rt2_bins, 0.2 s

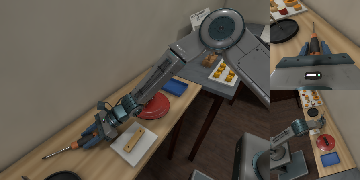R 674 250 19, 49 73 -48, 84 -55 2, 44. Base. Camera 340 392 507, 44 -64 -63, -83 -55 -2

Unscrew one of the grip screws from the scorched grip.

0 122 118 148 126 131 126 152 128 128 128
